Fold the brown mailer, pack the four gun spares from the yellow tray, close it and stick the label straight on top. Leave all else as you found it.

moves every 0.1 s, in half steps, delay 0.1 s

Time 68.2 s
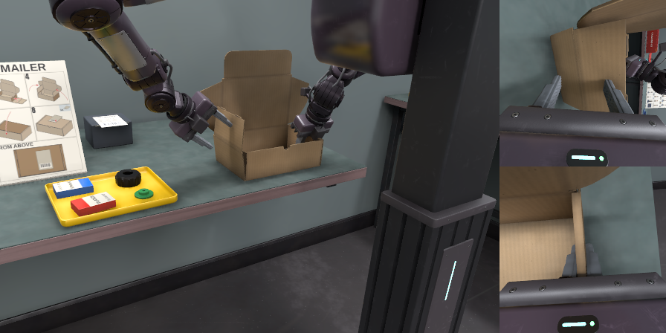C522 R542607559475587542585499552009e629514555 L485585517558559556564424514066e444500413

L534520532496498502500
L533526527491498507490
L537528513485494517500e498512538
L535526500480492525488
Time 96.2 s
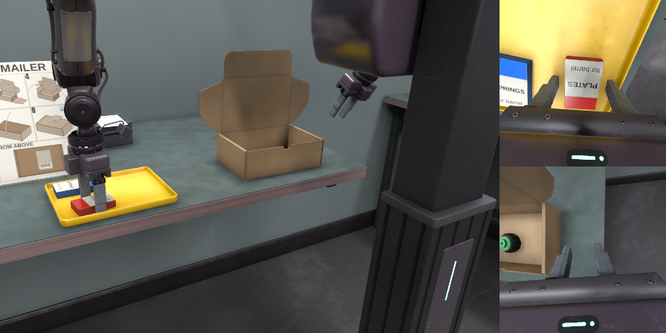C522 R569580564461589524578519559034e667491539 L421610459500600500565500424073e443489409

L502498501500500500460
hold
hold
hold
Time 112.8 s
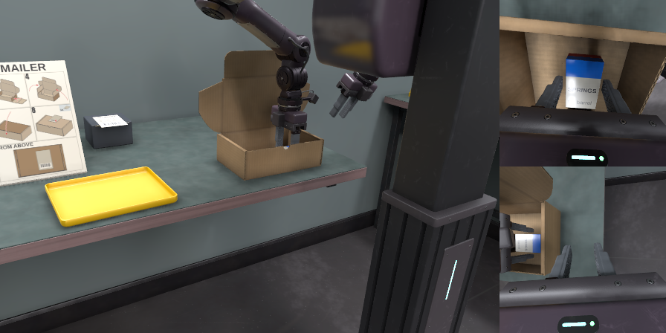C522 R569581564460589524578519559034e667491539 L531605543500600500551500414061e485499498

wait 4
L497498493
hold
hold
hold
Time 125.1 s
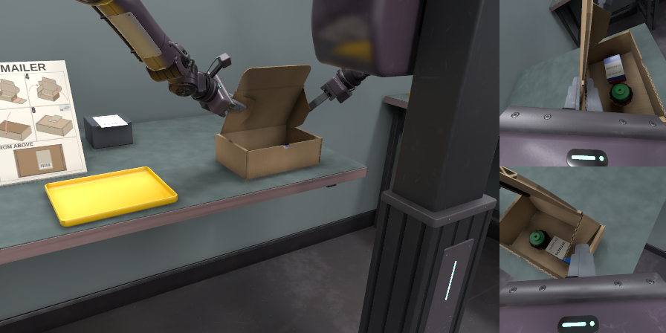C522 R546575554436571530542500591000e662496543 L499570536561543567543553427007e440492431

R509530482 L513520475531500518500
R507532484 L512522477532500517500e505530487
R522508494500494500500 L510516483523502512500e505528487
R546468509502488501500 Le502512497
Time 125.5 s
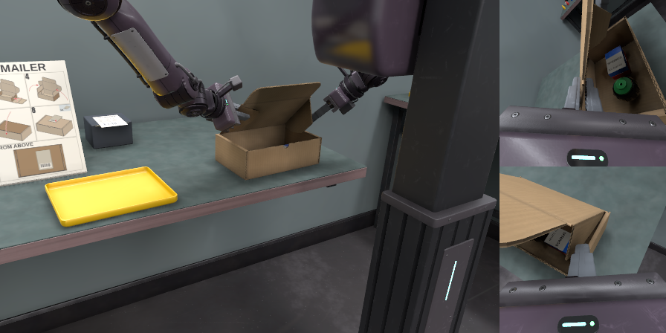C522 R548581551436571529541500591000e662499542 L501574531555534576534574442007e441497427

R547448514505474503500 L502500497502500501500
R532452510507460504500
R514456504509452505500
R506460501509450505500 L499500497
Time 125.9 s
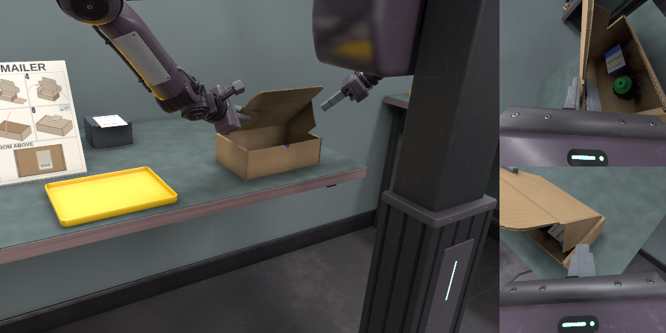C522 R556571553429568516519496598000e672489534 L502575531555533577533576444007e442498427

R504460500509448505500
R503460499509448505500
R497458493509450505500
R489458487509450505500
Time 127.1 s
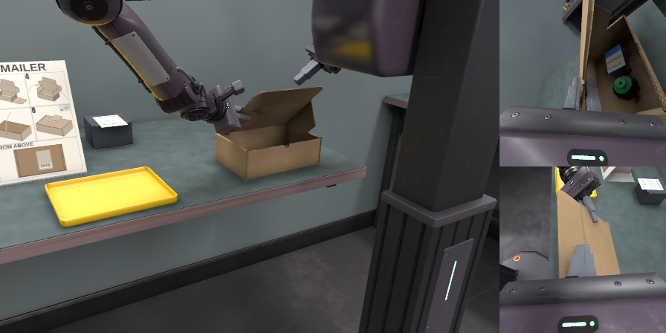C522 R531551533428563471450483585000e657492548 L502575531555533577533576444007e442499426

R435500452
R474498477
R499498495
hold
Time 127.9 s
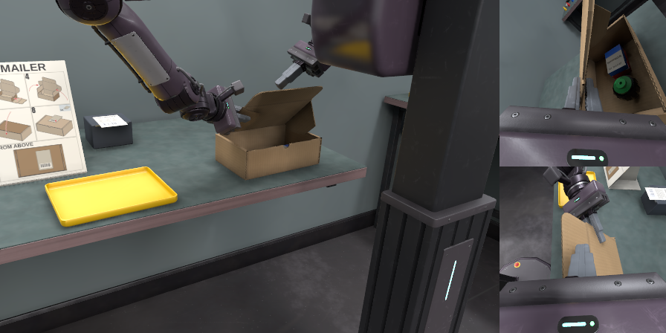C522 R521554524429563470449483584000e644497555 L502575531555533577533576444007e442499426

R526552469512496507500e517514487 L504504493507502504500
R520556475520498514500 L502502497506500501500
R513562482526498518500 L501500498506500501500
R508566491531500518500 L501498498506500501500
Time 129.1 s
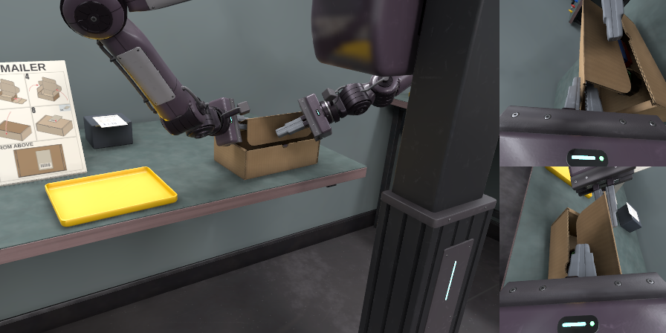C522 R522584523411545495461429559000e648516546 L503580528551525582523588458007e443504427

R504510500 L508508491512502507500
R508506495e495500504 L507510492512502507500
R509504493 L507514492514502508500
R511476490 L508514491514502508500
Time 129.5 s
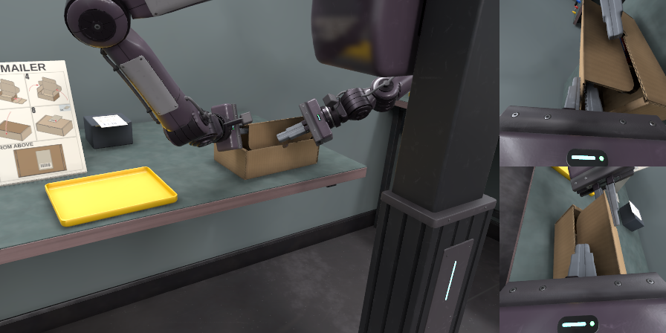C522 R523587522411546495461430559000e647517546 L503582527550521584518592466007e444507428

R516436484 L507512492510502506500
R512422507 L507510492507502504500
R498434543 L504506493505502503500
R486472562 L504506493
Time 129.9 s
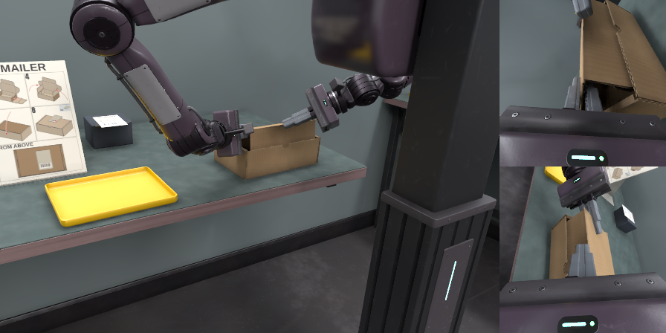C522 R526575522411546496461429559000e652511545 L504583527549517585514595474007e445510430

R488520560
R493534540
R498518515 L503504495
hold
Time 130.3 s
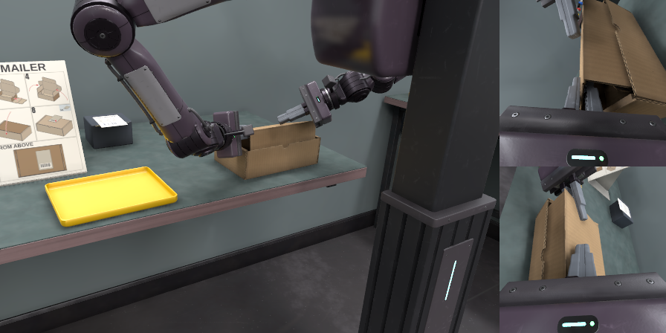C522 R523578533411546496461430559000e651510547 L504584527549516585513596474007e445511430

hold
hold
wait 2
R502498497
hold
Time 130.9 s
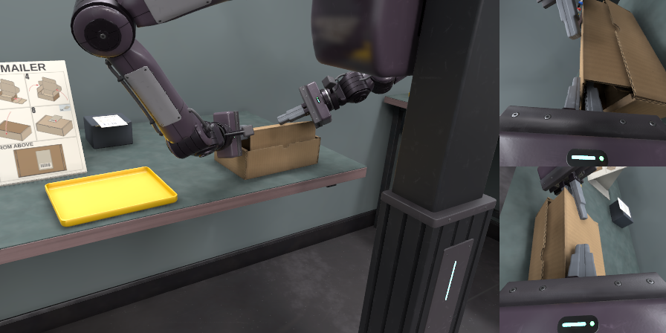C522 R523578533411546496461429559000e651510547 L504584527549516585513596474007e445511430

hold
L503502495500502500515
hold
L503502495
hold
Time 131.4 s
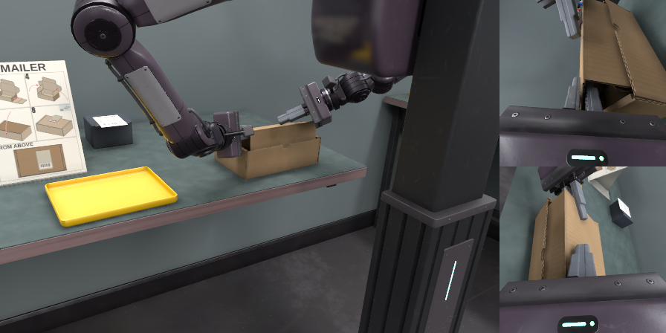C522 R523578533411546496461429559000e651510547 L504584527550516585513596474013e445511430

hold
L489498491
L473498479
L461498472
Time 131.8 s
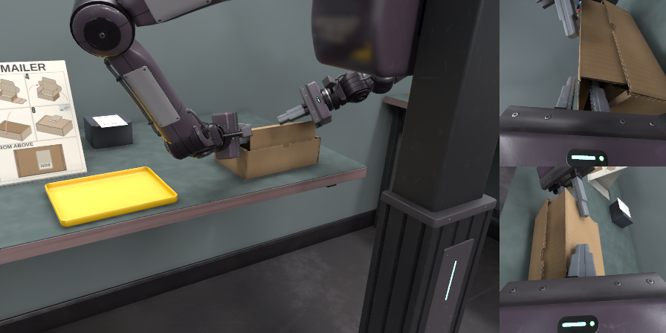C522 R523578533411545496461429559000e651510547 L503584525550516585513596474022e445511429

L457498470
L457496470
L457496470
R502510497 L447488471500498500500
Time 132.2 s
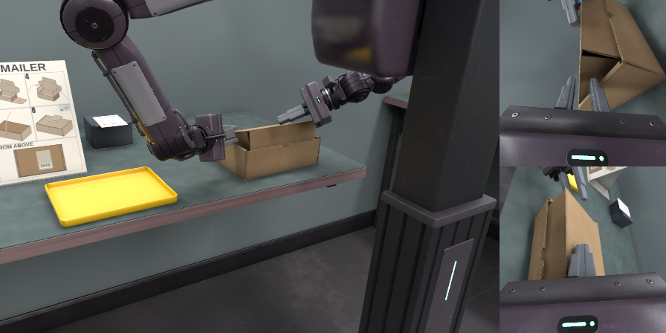C522 R523578533411545496461429559000e651510547 L493584519550516585513596474022e444507423

R501522494 L431474468499494502500
R501530494 L424472483498484503500
R504532493 L429482506496470507500
R503530495e486510503 L439490524494462510500
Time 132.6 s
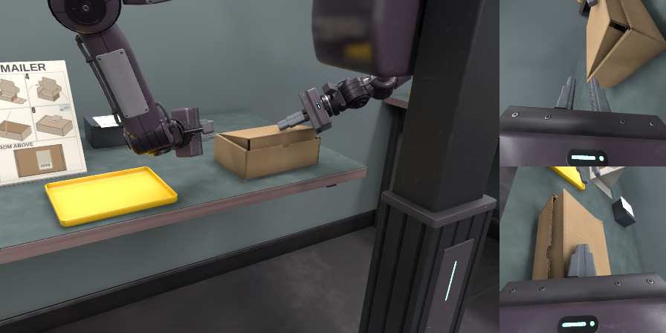C522 R524583532411546496461429559000e650512547 L478579514541518589514596474022e444501414

R503524495 L447494531494460510500
R505520496 L450494533494458510500
R505522496 L451494531494458510500
R505516496 L449494530494458510500
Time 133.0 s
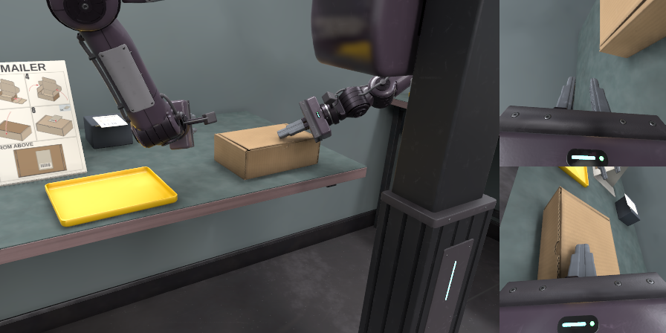C522 R524588532411545496462429559000e648514547 L465578522511525596515595474022e444500412

L451496531494458510500
R508488498498504496500 L450496533494458510500
R515462502492512490510 L445496534494458510500
R518454513487520487507 L440498534493458512500
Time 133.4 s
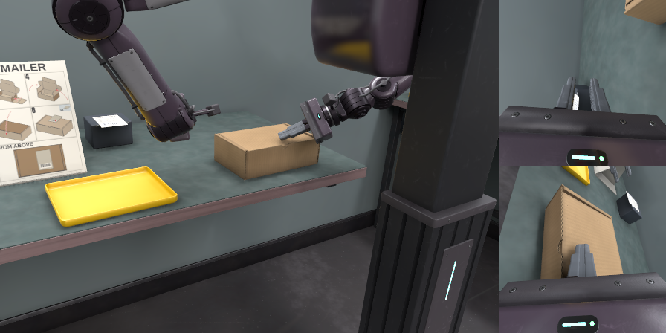C522 R525588531412547498462431561000e648514546 L454578529479529593516595474022e444503416

R518472525484528484509 L435500536493458512500e502524552
R517488531481532482500 L425506537494462510500e502522555
R515492534481532482500 L416512539495466509500
R517494534482532480507 L412520534497476505500
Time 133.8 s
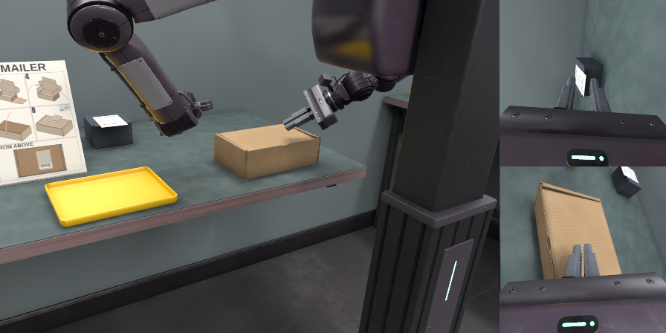C522 R529582537419558509469445577008e652509546 L438579537450531581516595474022e445508426

R518494532482532480506 L412526527498486503500
R518492529482532480500 L412530522
R516494528480532479503 L414532523
R517494531479532481500 L435524515
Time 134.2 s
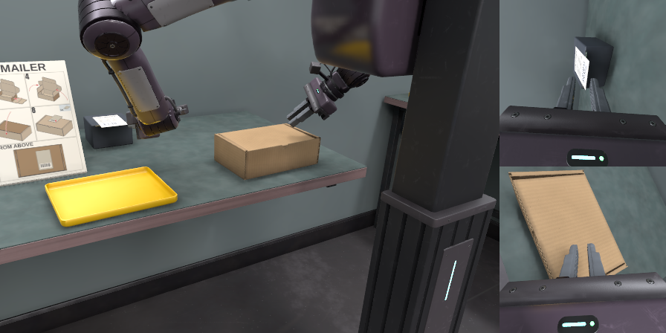C522 R532581544433572518482461590017e652506548 L418585544442530576516595474022e446512434

R517496534479532481503 L474510505
R518496532480534479500 L498500499
R519494530482534480503e453490528
R518492532482532480500e451490527
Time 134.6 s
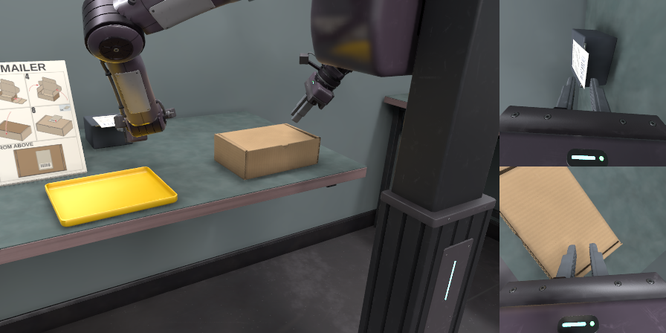C522 R536580552449584521501476597023e646505551 L412588545442531576516595474022e447514436

R518494532480532479503e451494524
R518496532478534478500
R517494531479534481503
R518494529479532481500
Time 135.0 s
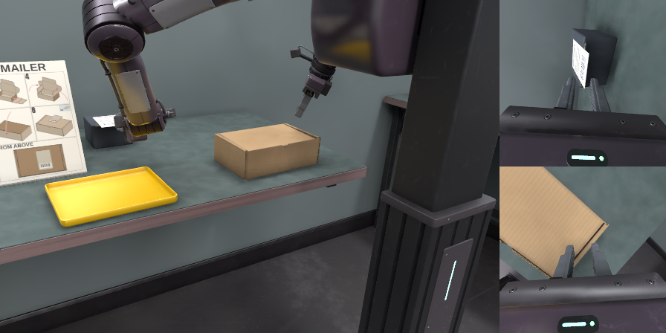C522 R540579559468593518523489597029e637503556 L412588545442531576516595474022e447514436

R519496530480532479503e448478520
R518494532480532479500e447462522
R518494532482532480500e451458520
R514494523486524485500e464466513
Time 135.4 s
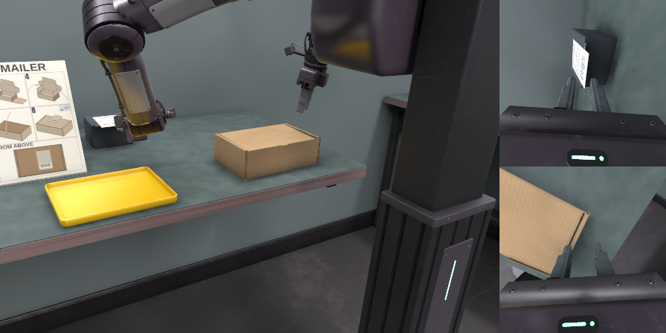C522 R543578566486599509545498589032e627499561 L412588545442531576516595474022e447514436

hold
R503498499498502499500
hold
hold
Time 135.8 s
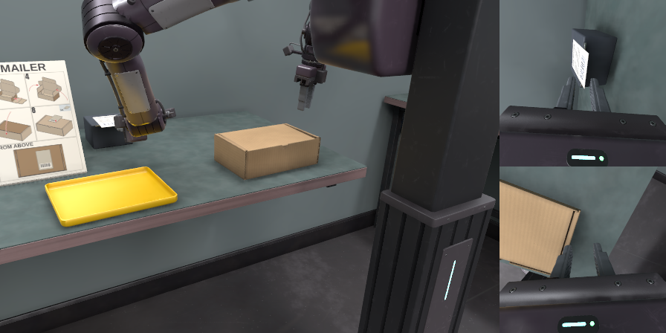C522 R544577569491599505552500585032e622494562 L412588545442531576516595474022e447514436

hold
L483510525
L465520547e516518556
L469518544
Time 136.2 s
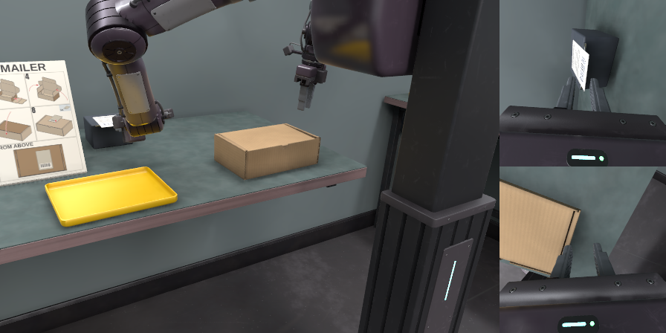C522 R544577568491599505552500585032e622494562 L409589549442530576516595474022e447515438

L479510532
L490504513
hold
hold
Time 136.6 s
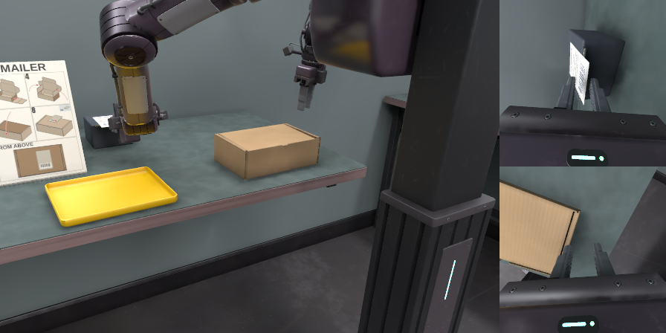C522 R544577569491599505552500585032e622494562 L404592555442531576516595474022e450518446

L501496498500500500478
hold
hold
hold
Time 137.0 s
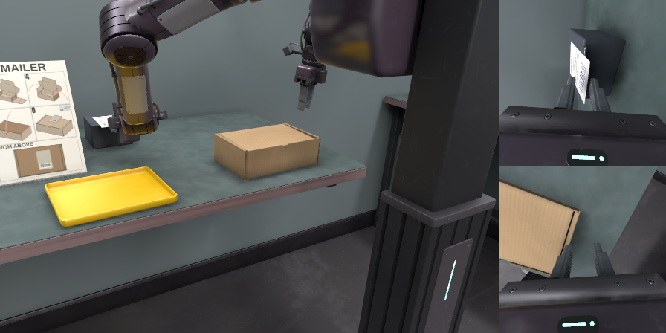C522 R544577569491599505552500585032e622494562 L404592555442531576516595474022e450517446

hold
L504498498
hold
hold
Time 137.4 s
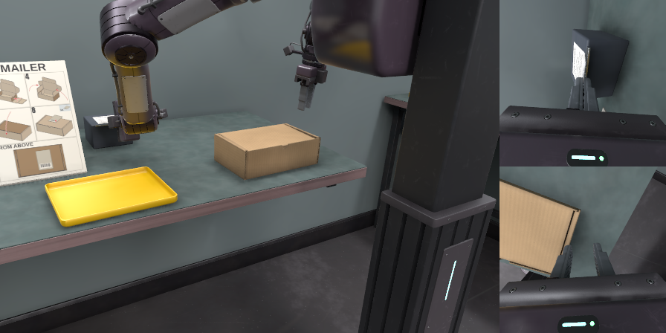C522 R545577568491599505552500585032e622494562 L404590555442529576516596475000e450517446

hold
hold
L506488494
L507466492
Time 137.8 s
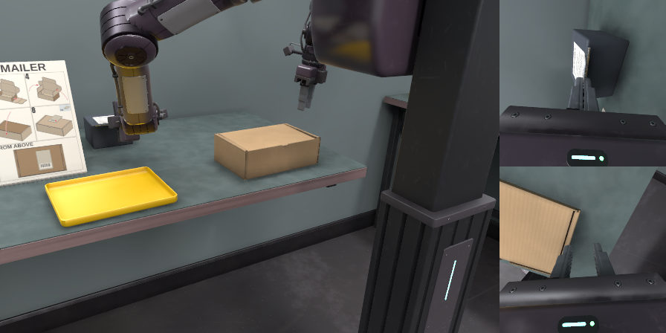C522 R544577569491599505552500585032e622494562 L404590555442529576516596475000e450518446

L511440486
L516430481
L526428480500502500500
L540434484500504500500
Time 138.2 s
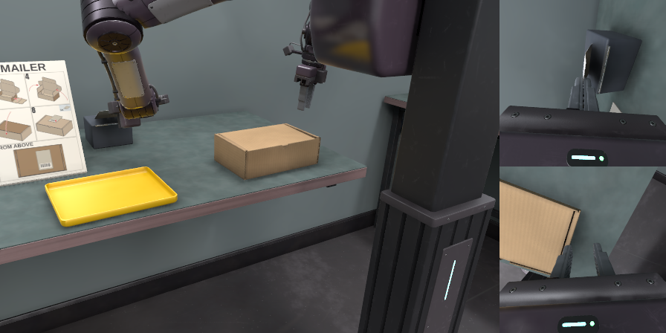C522 R544577568491599505552500585032e622494562 L407578552442531576516595474000e446511438

L565456485500508500500
L591474489500512500500e495484485
L601490490500514500500
L602494493502514501500
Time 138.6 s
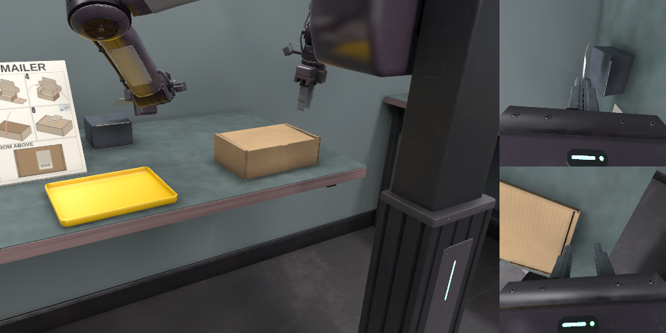C522 R544577569491599505552500585032e622494562 L422570549448531579515595472000e443505431

L605500492500514500500
L605500492500514500500
L603498491500514500500
L603498491500514500500e505514519
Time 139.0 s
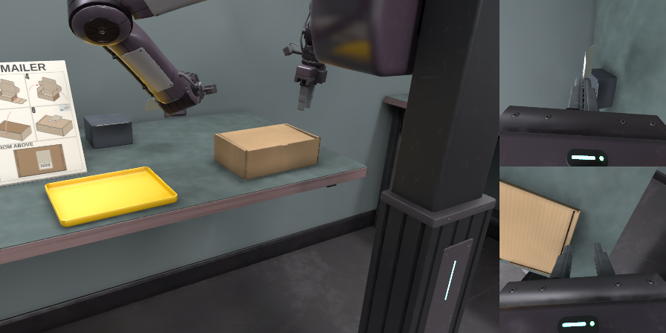C522 R544577569491599505552500585032e622494562 L445570547457531585512595471000e444506430

L603498491502514501500
L605498492502512501500
L604502490500508500500
L602502489
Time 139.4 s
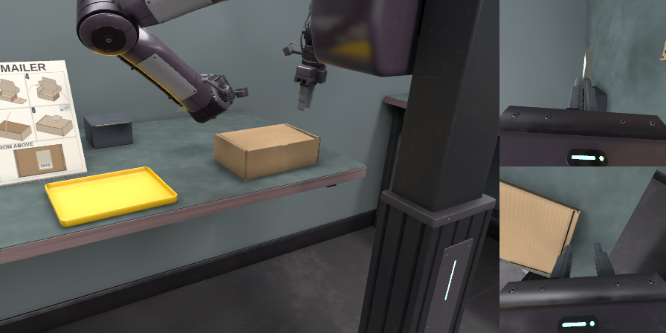C522 R544577569491599505552500585032e622494562 L468570546465531588509595470000e445511434

L601502486500498500500e533554557
L598502484502492501500e549566566
L580502487502488501500e561576550
L564504487500486500500e568580519
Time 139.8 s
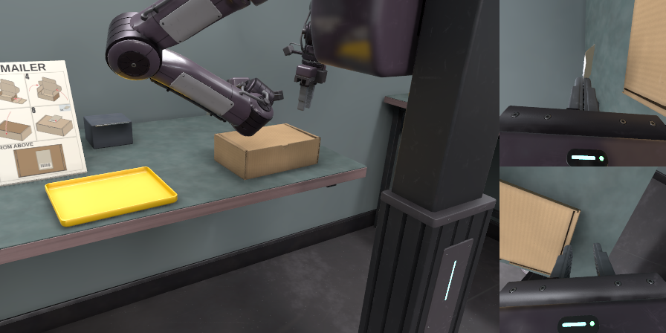C522 R544577569491599505552500585032e622494562 L489570543463531587510595471000e453522445

L557504487500488500500e582592484
L557502487502488501500e605606449
L559502484502484501500e632604434
L560504482502482501500e648584439
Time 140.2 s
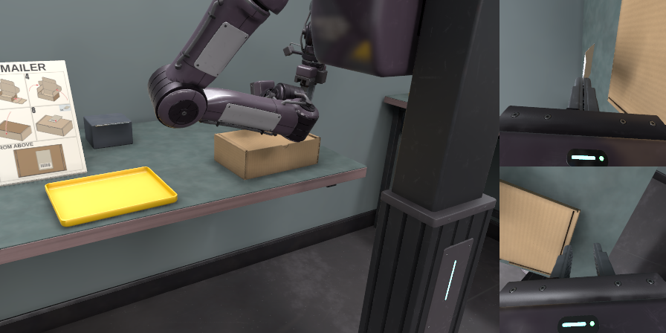C522 R544577569491599505552500585032e622494562 L502571541454531583513595472000e471543442

L569504483502482501500e658562450
L581506481500480500500e679542458
L577506481500480500500e662518471
L543502486e589502488
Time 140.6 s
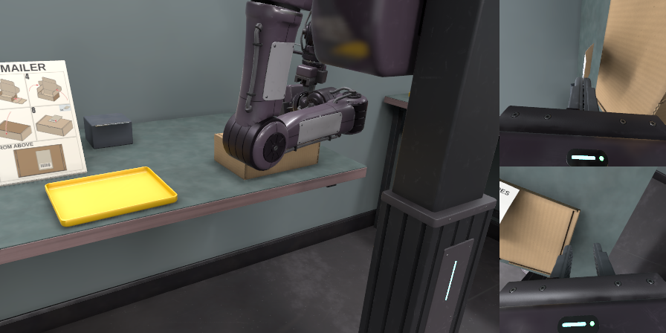C522 R545577569491599505552500585032e622494562 L518573537442532575517595473000e507557430

hold
L496500500500500500500
hold
L501498498
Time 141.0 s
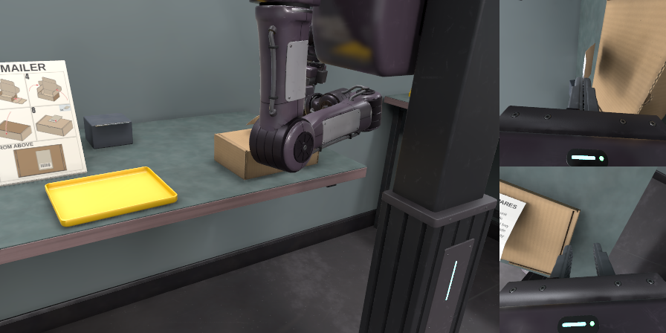C522 R544577569491599505552500585032e622494562 L520573536440531573518595474000e518558428

R488500488 L505502496
R453506470e447484508 L503516495e513500487
R422512456e412474508 L500530493e522498476
R410512451e404490501 L500532488e525496473
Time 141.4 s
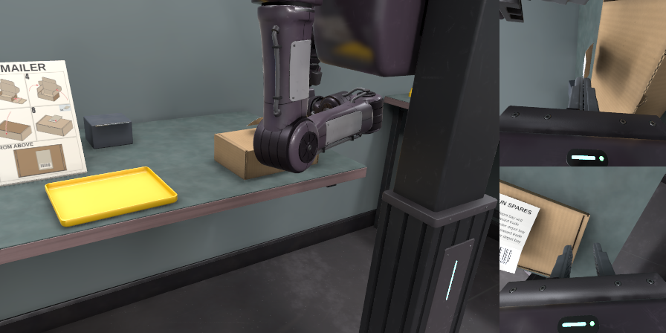C522 R538579565491599505552500585032e617493563 L521576536440531573517595474000e519558427

R411514450e407508491 L505532487e527494474
R414514449e409514485 L508530486e529494475
R423518454 L510530487e528492477
R440528464 L507530488e528492480
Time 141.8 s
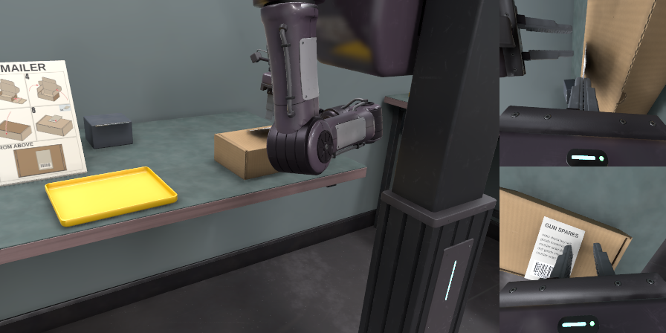C522 R518582554491599505552500585032e596493562 L522583533440531573518595474000e525556421

R460534476 L506526490e523494486
R483530490 L504514493e511496493
R495520497
R501518498
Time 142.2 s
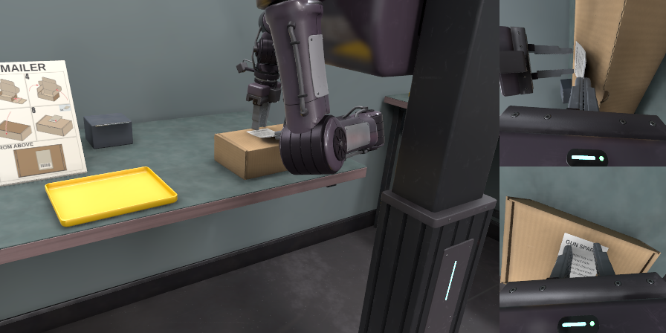C522 R511589551491599505552500585032e586497558 L523588532440531574518595474000e530555417

R502516497
hold
R501504498
hold
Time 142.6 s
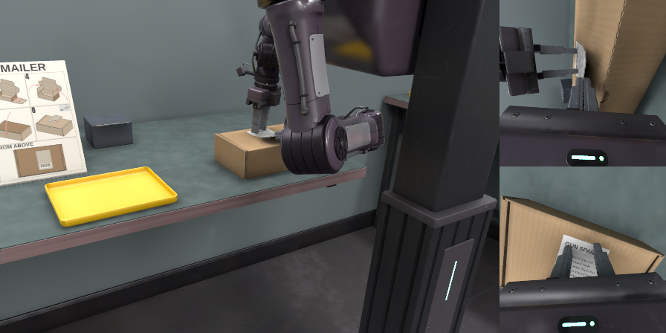C522 R511591550491599505552500585032e585498557 L523588532440531574517595474000e530555417

hold
L499498497500500500510
hold
hold
hold
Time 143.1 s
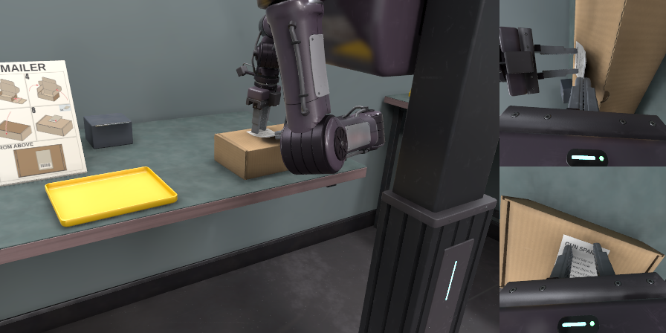C522 R511591550491599506552500585032e585498557 L523587532440531574517595474000e530555417

hold
hold
L504498493
L513494478
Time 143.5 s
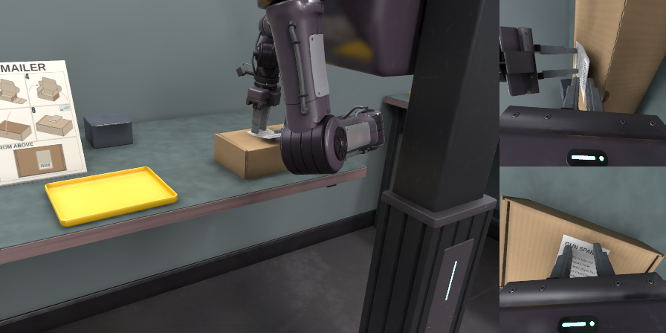C522 R511591550491599506552500585032e585498557 L523587532440531573517595474010e530555417

L522496459e520488463
L525510443e525482447
L517526440e525478447
L501548456e515484467
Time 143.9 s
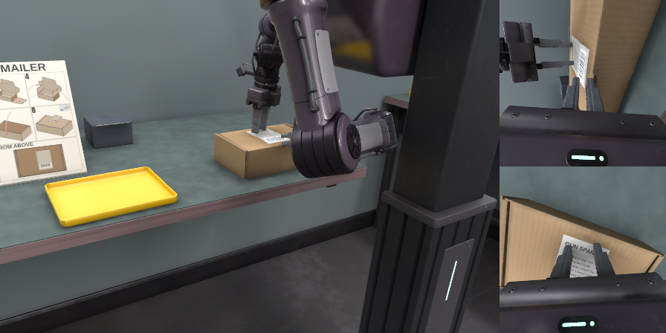C522 R511591550491599506552500585032e585498557 L528589522440531574517595474010e533553410

L488554481
L483534506
R504504493 L486512515
R514506480 L495502509
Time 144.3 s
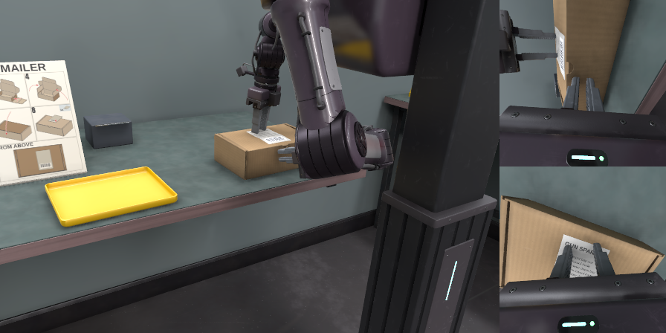C522 R511591550491599506552500585032e585498557 L525597520440531574517595474010e535551407

R524506463 L499500502
R530506457
R529506459
R528506461
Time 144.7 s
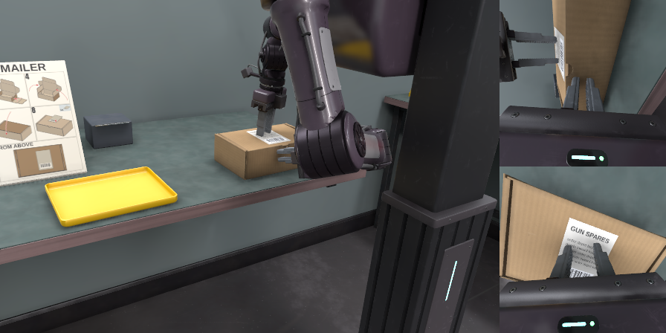C522 R515591544491599506552499585032e588499558 L525598520440531573517595474010e535551408

R529506459
R530506457
R529506459
R528506461e504502500
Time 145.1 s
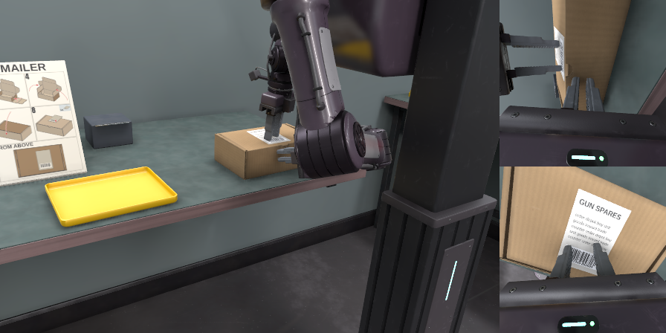C522 R520591536491599506552499585032e591501559 L525598520440531573517595474010e535551408

R525506466e504502500
R515506479
R506504490498500499500
hold
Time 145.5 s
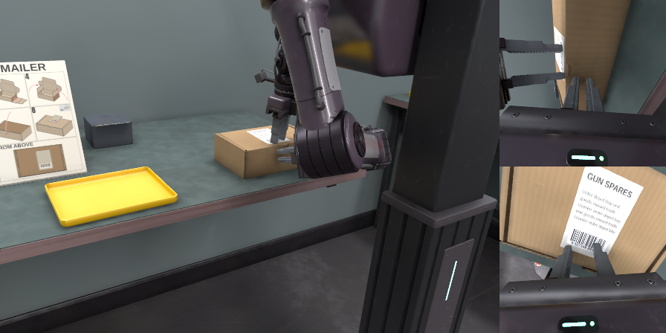C522 R524591531491599506552499586032e592501559 L525598521440531573517595474010e534551408

hold
R513466505498500499503e514472511 L491478472
R527434516498500499508e524428522 L481458447
R545438538e556432524 L463452441
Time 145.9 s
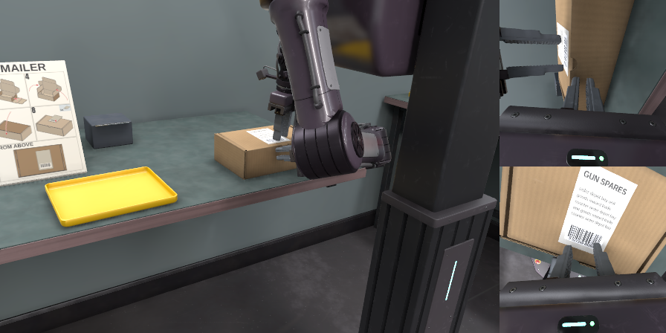C522 R526587532491599506552500586032e593499560 L523595517440531573518595474010e533551405

R566464553500500500515e587464519 L441456446502500501508
R576476564e600474513 L429460455
R578480565500500500507e596478503 L425462462500500500527
R576478564500500500500e595478496 L421464469
